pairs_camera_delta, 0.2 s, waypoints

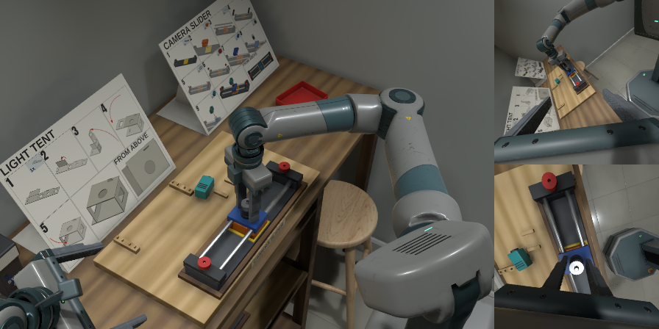R 1 109 1448, 0 72 70, 54 59 -60, 45. L -214 196 986, 41 -2 91, 55 80 -23, 128. Base. Camera 1983, 0 -72 -70

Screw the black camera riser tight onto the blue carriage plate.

R: position x=+0 y=+0 z=+0 rotation rx=+0.0 ry=-16.5 rz=-16.1 | L: position x=+0 y=+0 z=+0 | base forward=+0 left=+0 turn_left=+0.0
